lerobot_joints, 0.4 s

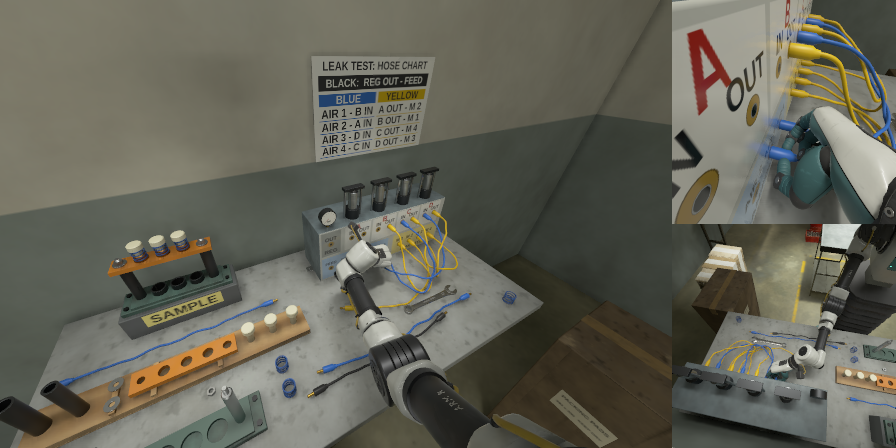R joints 40 8 49 -37 -58 107, 664 -417 881, 54 -3 -84, 2 -100 5, 2, tips 16 35 107, 18 59 109, 6 45 63, -10 43 56, -22 41 51. Torso joints 379. Base. Head -22 33. Camera 87 -38 1499, 76 -31 -56, -38 -93 1
{"j1.pos": 39.7, "j2.pos": 8.2, "j3.pos": 49.1, "j4.pos": -36.7, "j5.pos": -58.2, "j6.pos": 107.3, "grip.pos": 2, "thumb_x.pos": 15.6, "thumb_y.pos": 34.7, "thumb_z.pos": 106.5, "index_x.pos": 18.1, "index_y.pos": 58.5, "index_z.pos": 109.1, "middle_x.pos": 6.4, "middle_y.pos": 44.7, "middle_z.pos": 63.0, "ring_x.pos": -10.2, "ring_y.pos": 42.9, "ring_z.pos": 56.4, "little_x.pos": -21.9, "little_y.pos": 41.3, "little_z.pos": 51.1, "t1.pos": 379.0, "forward.pos": 0.0, "left.pos": 0.0, "turn_left.pos": 0.0, "pan.pos": -22.0, "tilt.pos": 33.1}

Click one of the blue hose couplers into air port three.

{"j1.pos": 39.3, "j2.pos": 8.3, "j3.pos": 49.6, "j4.pos": -36.6, "j5.pos": -58.3, "j6.pos": 107.2, "grip.pos": 15, "thumb_x.pos": 17.8, "thumb_y.pos": 25.2, "thumb_z.pos": 107.5, "index_x.pos": 17.0, "index_y.pos": 68.2, "index_z.pos": 107.0, "middle_x.pos": 6.4, "middle_y.pos": 43.7, "middle_z.pos": 73.0, "ring_x.pos": -10.2, "ring_y.pos": 40.9, "ring_z.pos": 64.4, "little_x.pos": -21.2, "little_y.pos": 39.4, "little_z.pos": 60.7, "t1.pos": 379.0, "forward.pos": -0.3, "left.pos": -0.1, "turn_left.pos": 0.0, "pan.pos": -22.1, "tilt.pos": 33.2}
